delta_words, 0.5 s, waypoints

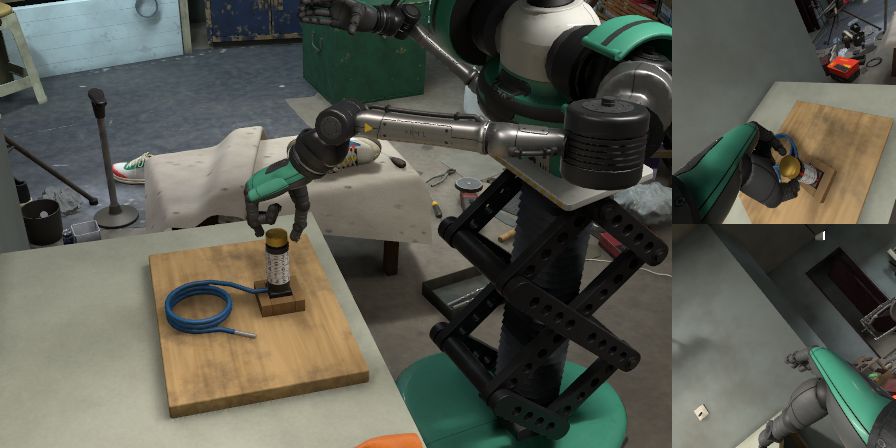R -14 490 1637, -45 0 -89, -84 -36 42, 96, tips 15 -12 123, 21 106 124, 4 106 125, -13 107 122, -28 104 102. L -86 627 1019, 1 100 0, 96 -1 -26, 24, tips 16 -20 124, 15 -74 126, 7 -44 74, -10 -41 66, -21 -39 59. Base. Camera 1583, 0 52 86, 100 0 0

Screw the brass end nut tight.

R up 1 L up 4 ccw 58 close 1t500500500i500500500m500500500r500500499l500500499 B500500500
